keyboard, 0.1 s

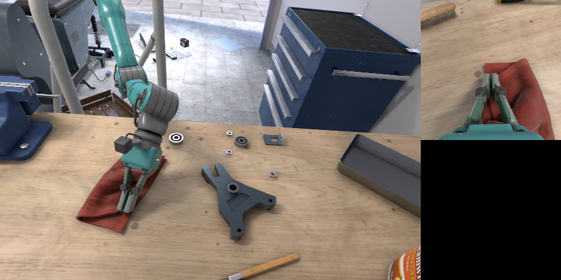R -140 463 276, -22 63 -75, -96 0 28, 2. Camera 1491, 6 68 73, 100 -9 0

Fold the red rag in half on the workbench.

> r8 s3 e1 x2
